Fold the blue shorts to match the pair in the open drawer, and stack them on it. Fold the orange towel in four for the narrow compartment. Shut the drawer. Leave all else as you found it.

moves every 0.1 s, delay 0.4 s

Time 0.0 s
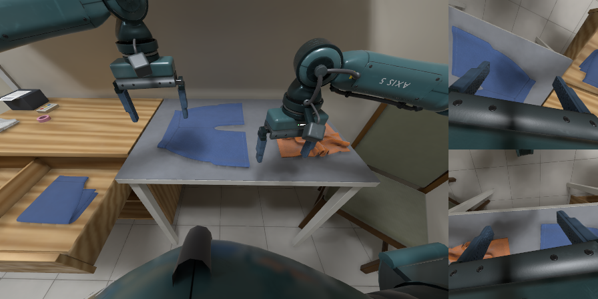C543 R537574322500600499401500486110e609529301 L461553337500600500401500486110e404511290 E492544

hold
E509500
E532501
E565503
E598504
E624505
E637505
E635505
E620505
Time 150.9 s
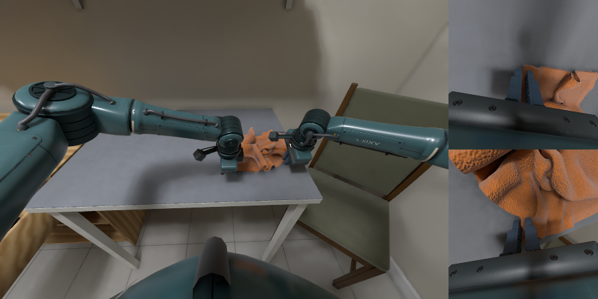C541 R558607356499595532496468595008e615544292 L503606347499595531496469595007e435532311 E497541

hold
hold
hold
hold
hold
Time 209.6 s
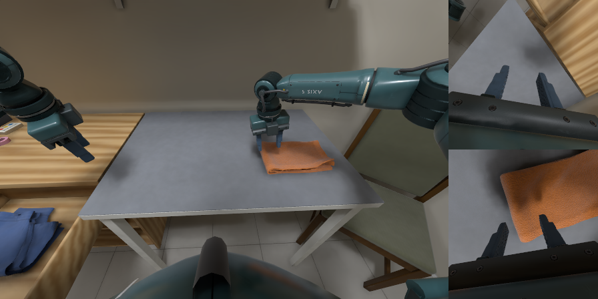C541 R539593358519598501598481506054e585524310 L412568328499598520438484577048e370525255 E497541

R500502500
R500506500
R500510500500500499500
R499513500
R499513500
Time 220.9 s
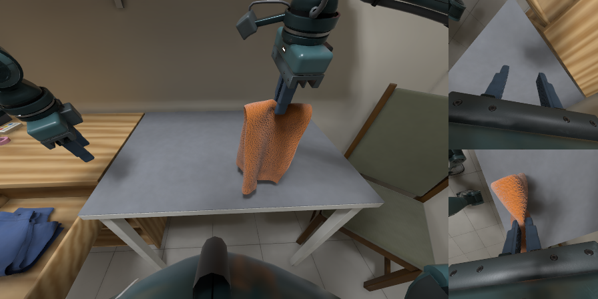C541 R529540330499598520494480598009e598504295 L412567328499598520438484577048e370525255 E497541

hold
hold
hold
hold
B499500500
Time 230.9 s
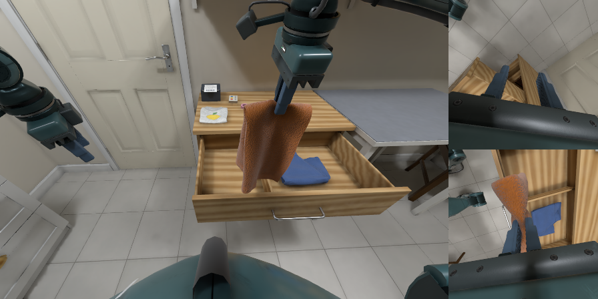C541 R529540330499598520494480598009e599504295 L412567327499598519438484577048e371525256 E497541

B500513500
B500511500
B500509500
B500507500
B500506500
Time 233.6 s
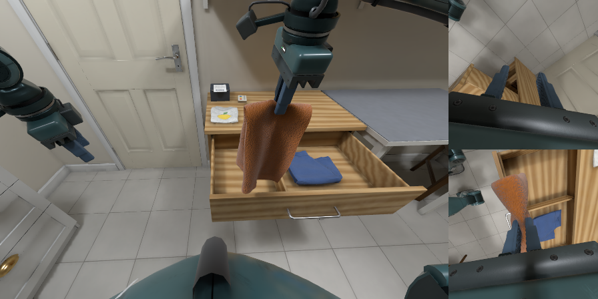C541 R529540330499598520494480598009e598504295 L412567328499598519438484577048e370525255 E497541

R495503525502500500500
R494504528502500500500
R493506531502499500500
R492508532502499501500
R492508532502500501500
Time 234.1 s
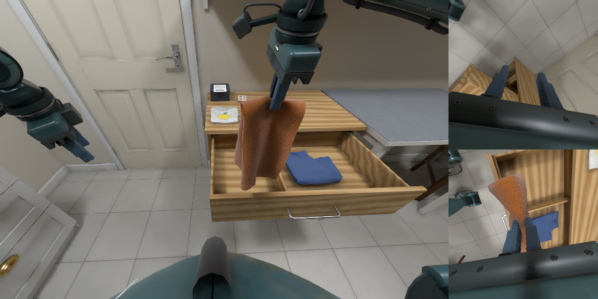C541 R527541336499598520494480598009e596505297 L412567328499598520438484577048e370525255 E497541

R493509531502500500500
R493510531502500500500
R492511531503500500500
R492512530
R492514529502499500500
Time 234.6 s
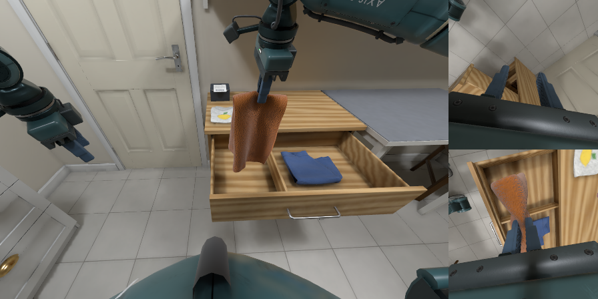C541 R523545353498597523494477597009e588508303 L412567327499598520438484577048e370525255 E497541

R493516529502499500500
R493519529502500500500
R493521528503500500500
R492521527
R493522526502500501500
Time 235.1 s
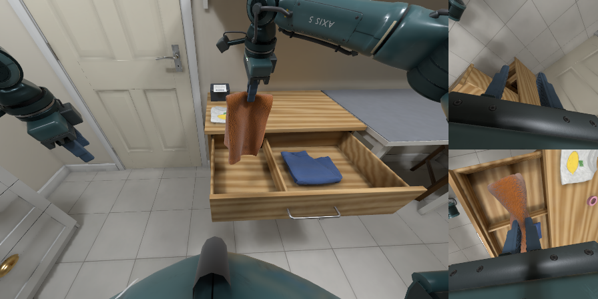C541 R519552370498597525493474596009e579512309 L412567327499598520438484577048e370525255 E497541

R494523524502500501500
R495523523502500500500
R495524522502500500500
R495525521502500500500
R496526520503500500500
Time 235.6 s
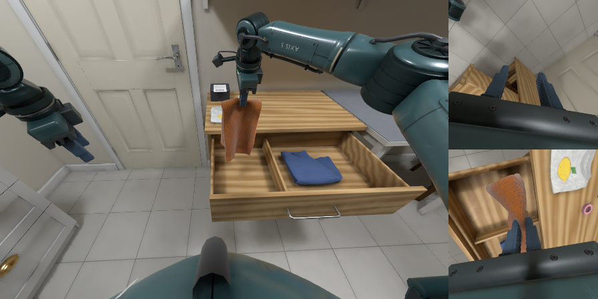C541 R515564384498596528494472596009e568519313 L412567327499598520438484577048e370525255 E497541

R497526518
R497525516502500500500
R497522514
R498518511502500500500
R499513507
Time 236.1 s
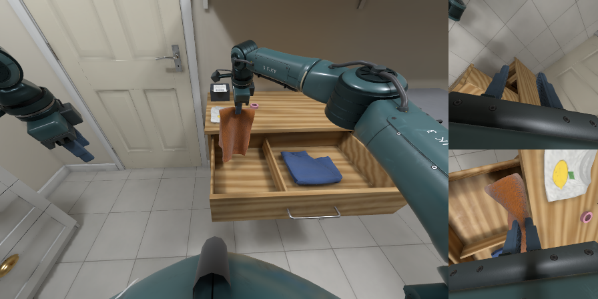C541 R513576395498595531494469595009e557527316 L412567327499598520438484577048e370525255 E497541

R500508504
R500503502
R499501501
hold
hold
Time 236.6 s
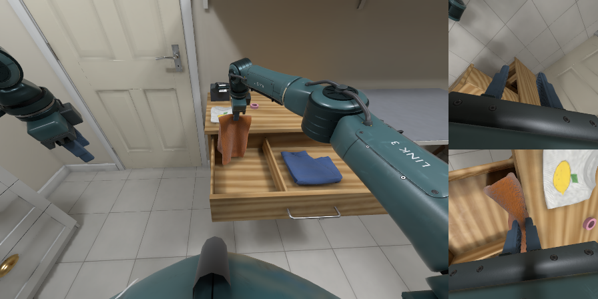C541 R512588401498594533494467594009e548535316 L412567327499598519438484577048e370525255 E497541

hold
hold
hold
hold
hold
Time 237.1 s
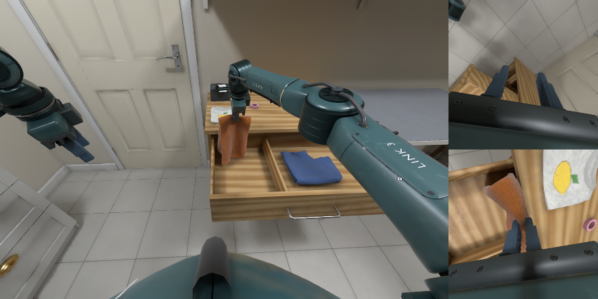C541 R511589402498594533494467594009e547536316 L412567327499598519438484577048e370525255 E497541

hold
hold
hold
hold
hold
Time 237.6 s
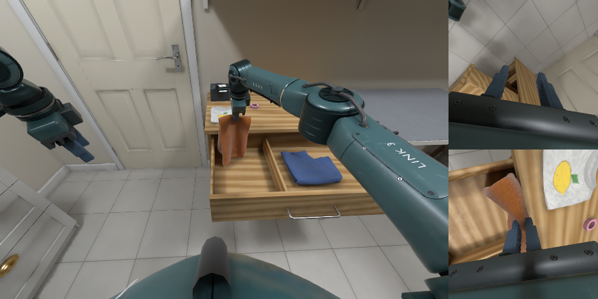C541 R511589402498594533494467594009e547536316 L412567327499598519438484577048e370525255 E497541

hold
hold
hold
hold
hold
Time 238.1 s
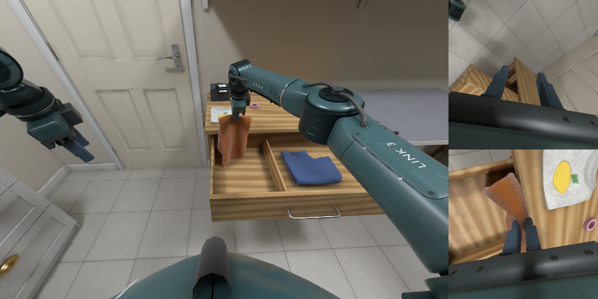C541 R512589402498594533494467594009e547536316 L412567327499598519438484577048e370525255 E497541

hold
hold
hold
hold
hold
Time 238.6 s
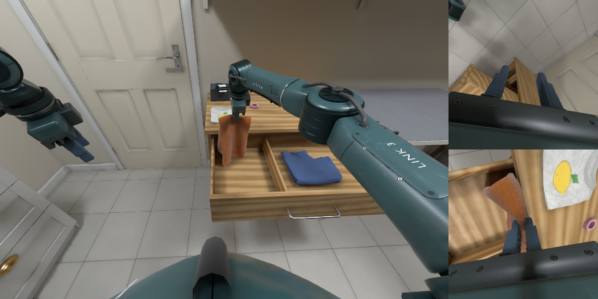C541 R512589402498594533494467594009e547536316 L412567327499598519438484577048e370525255 E497541

R501502499
R502505498
R504509497
R506511496
R510511494
R512509493
R515507491
R516506490
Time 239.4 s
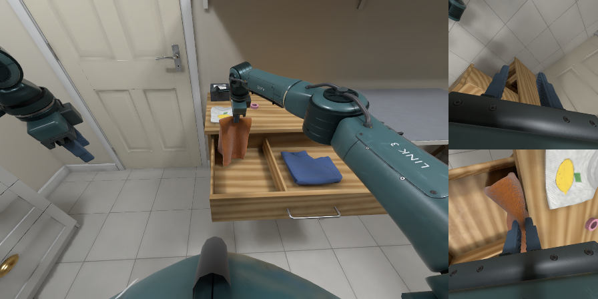C541 R512590401498594533494467594009e550536317 L412567327499598520438484577048e370525255 E497541

R514506490e524497498
R511507489e520496498
R508508489
R506510489
R504511488499500500500
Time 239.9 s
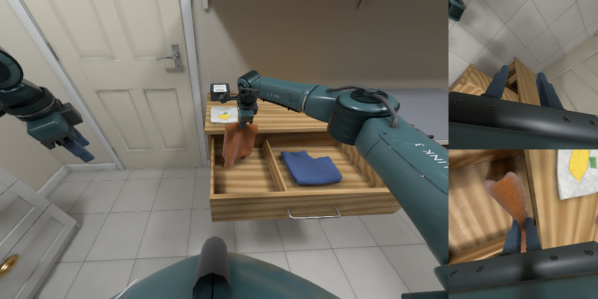C541 R518595397498594533494466594009e564537317 L412567327499598519438484577048e370525255 E497541

R503513487
R503513488499500500500
R503512489
R501509492
R500506495
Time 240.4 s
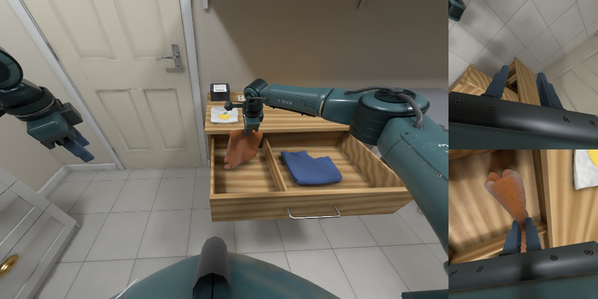C541 R523600391498594533494467594009e573536315 L412567327499598519438484577048e370525255 E497541

R500503497499500500500
hold
hold
hold
hold
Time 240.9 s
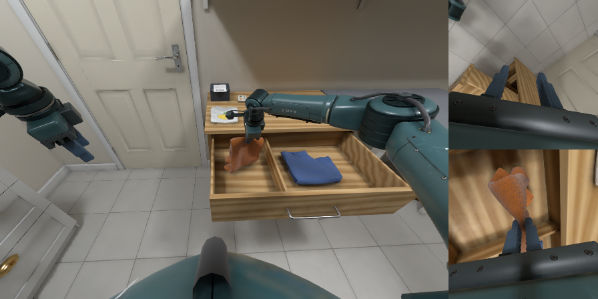C541 R525606385498595532494468595009e577538315 L412567328499598520438484577048e370525255 E497541

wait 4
R499497501501500500500
R499493502
R497487503501501500500
R496482505502501500500
R495481507502502500500
R495482508502502500500
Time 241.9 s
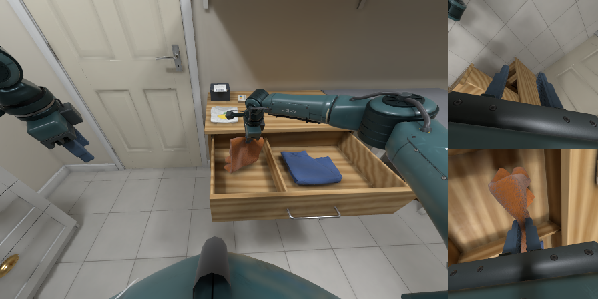C541 R524606385498595532494468595009e577538315 L412567327499598519438484577048e370525255 E497541

R494483509503502500500
R495484510503502500500
R495487511503503500500
R494489512503503500500
R494491514503503500500
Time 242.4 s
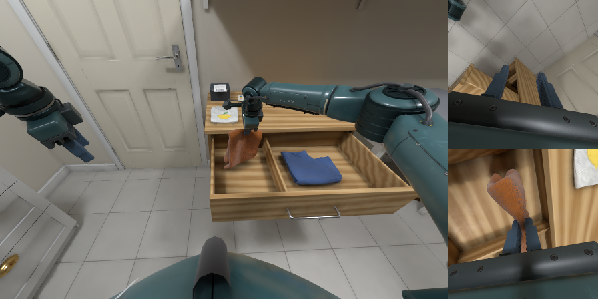C541 R522597388499594534497466594009e574534315 L412567327499598519438484577048e370525255 E497541

R494491515503503500500
R494493517503503500500
R493493518503503500500
R493495519503503500500
R494496518503504500500
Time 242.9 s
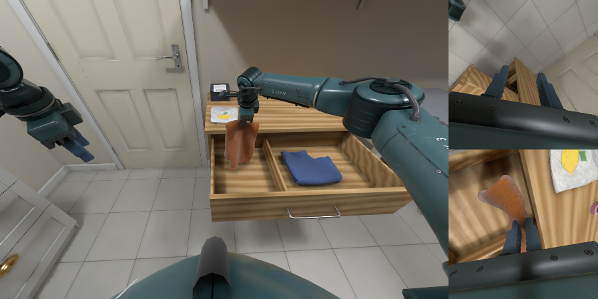C541 R519590395501592539502461592009e567532316 L412567328499598520438484577048e370525256 E497541

R495498514
R497499509502502500500
R499499505
hold
hold
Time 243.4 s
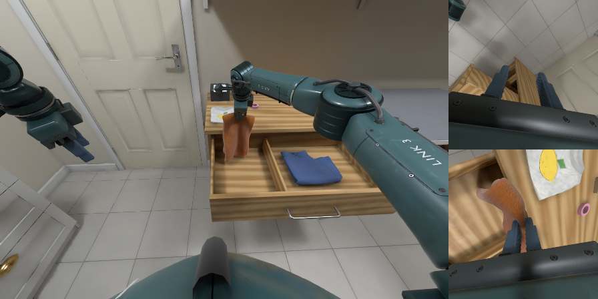C541 R515588405503590542507457590009e554534317 L412567327499598519438484577048e370525255 E497541

hold
hold
R500500500
hold
hold
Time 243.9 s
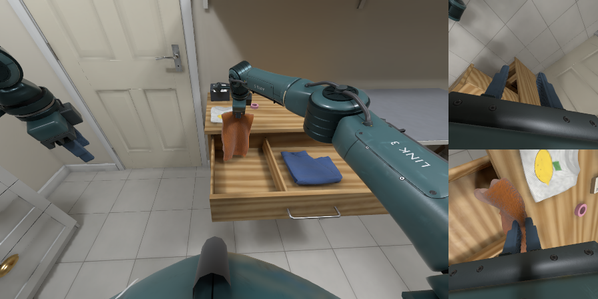C541 R515587406504590544508456590009e549535316 L412567328499598520438484577048e370525255 E497541

hold
hold
hold
hold
hold
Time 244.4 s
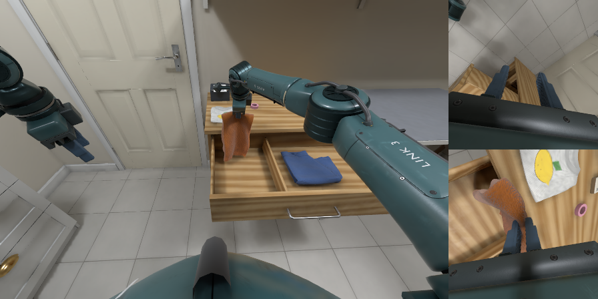C541 R515588406504590544508456590009e549535317 L412567327499598519438484577048e370525255 E497541

hold
hold
hold
hold
hold
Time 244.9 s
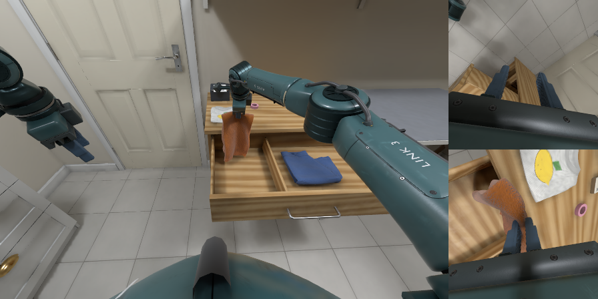C541 R515588406504590544508456590009e549535317 L412567327499598519438484577048e370525255 E497541

hold
hold
hold
hold
hold
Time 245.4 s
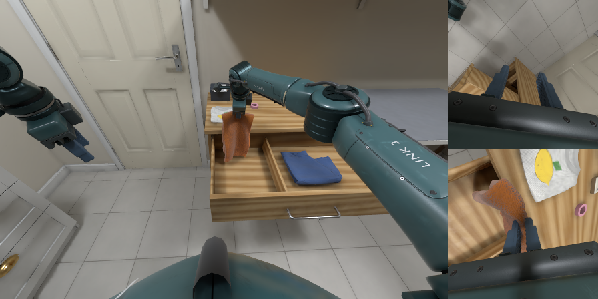C541 R515588406504590544508456590009e549535317 L412567327499598519438484577048e370525255 E497541

hold
hold
R500502499
R501506498
R502510496
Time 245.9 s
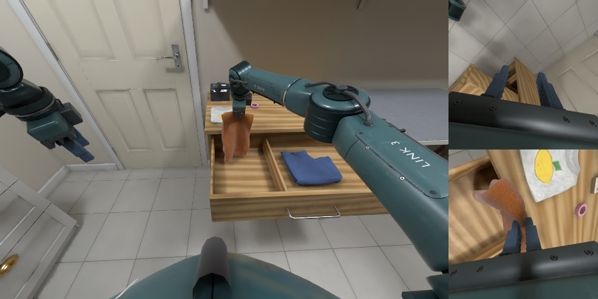C541 R515588406504590544508456590009e549535317 L412567327499598519438484577048e370525255 E497541

R502513494
R503512491
R504510487
R505507484500499501500
R506506482
R506506481500499500500
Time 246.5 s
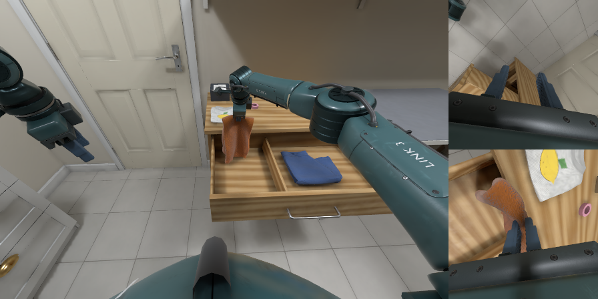C541 R515591404504590544508456590009e553536317 L412567327499598520438484577048e370525255 E497541

R505506481500498500500
R504507481499498500500
R503508482499498500500
R503509483
R503509483499499500500
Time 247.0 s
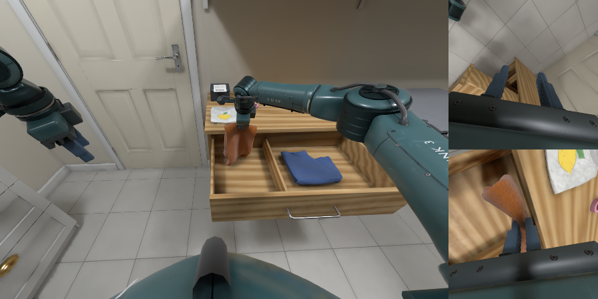C541 R518596396503590544507456590009e567534316 L412567328499598519438484577048e370525255 E497541

R503510483499498500500
R503510483499498500500
R503510484499498500500
R502509486499498500500e507498498
R501507490499498500500
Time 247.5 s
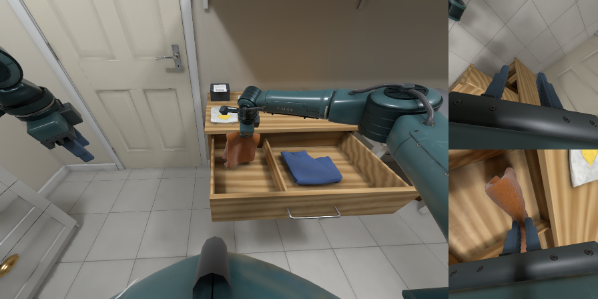C541 R520600386501590543504457590009e576534315 L412567327499598519438484577048e370525255 E497541

R500504493499499500500
hold
hold
hold
hold
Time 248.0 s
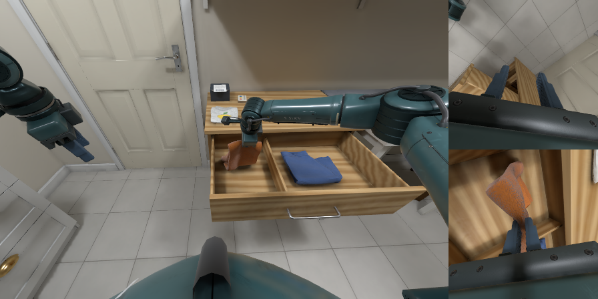C541 R521605378500591541500459591009e581534313 L412567328499598520438484577048e370525255 E497541

R500500500
hold
hold
R500502497500499500500
R501504493499499500500
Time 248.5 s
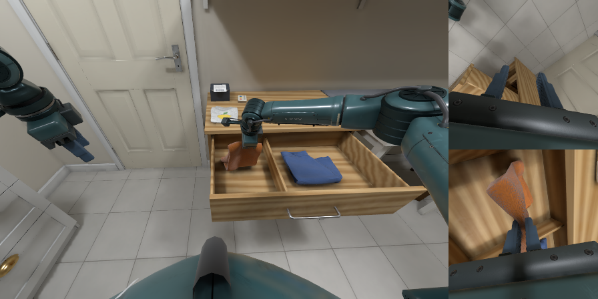C541 R521606377500591541500459591009e581534313 L412567327499598519438484577048e370525255 E497541

R501507487498499500500
R501510483498498500500
R501513481497497500500
R502514480496497500500
R501514480496498500500
R501514481495498499500
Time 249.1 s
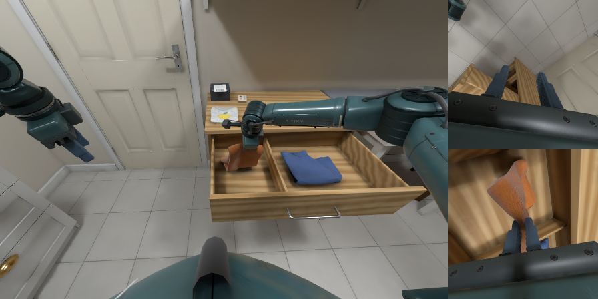C541 R522607374499592540499460592009e582534313 L412567327499598519438484577048e370525255 E497541

R501515481494497499500
R501515481494497500500
R500515481494498500500
R500516482493498499500
R500517482492497499500
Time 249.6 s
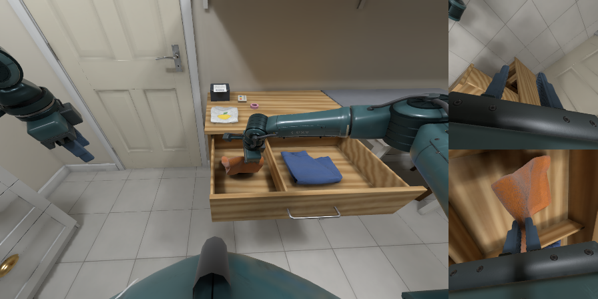C541 R522615364498594534495466594009e586537312 L412567328499598520438484577048e370525255 E497541

R500516484493497499500
R500512488494498500500
R500508492496499500500
R500504496498500500500
hold
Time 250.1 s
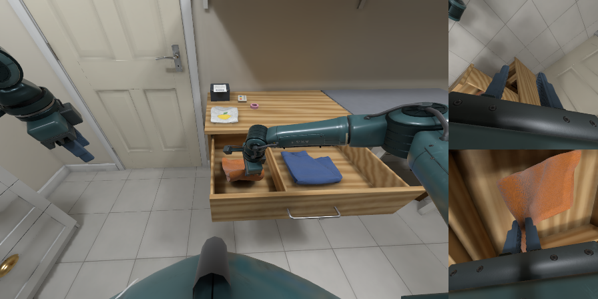C541 R523623354498598522490478597009e587541311 L412567327499598519438484577048e370525255 E497541

hold
hold
hold
R500503499498499500500
R500507498497499499500
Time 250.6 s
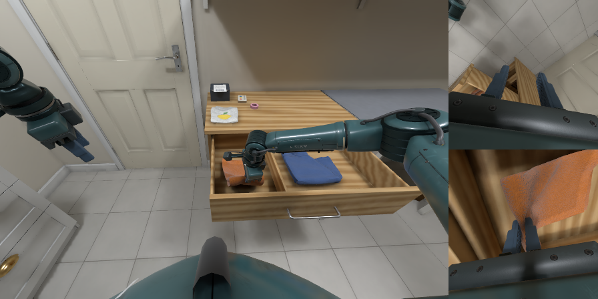C541 R523627350498599516488484598009e587543311 L412567328499598520438484577048e370525255 E497541

R500511497496500499500
R500513496495500500500
R501514496495499500500
R501514496495499499500
R500514496494499499500
R500513496495499499500
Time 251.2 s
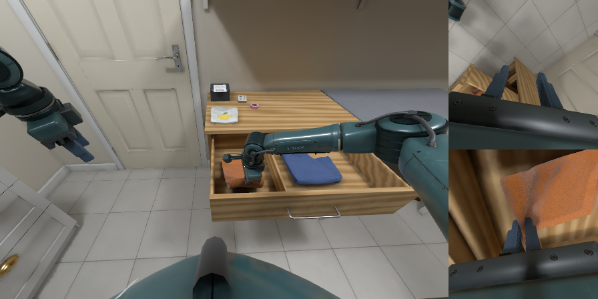C541 R523631349499599511487489599009e585545312 L412567328499598520438484577048e370525255 E497541

R500512497496500499500
R501509498497500500500
R500505498498500500500
hold
hold
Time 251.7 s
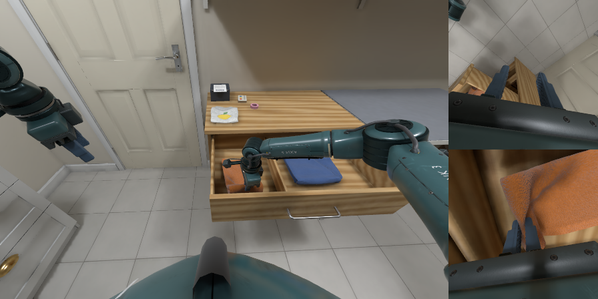C541 R523638347500600502486498599009e583549312 L412567327499598520438484577048e370525255 E497541

hold
R500499498497500500513
R500499496495500499527
R501500495495500499500
R501499495495500500518
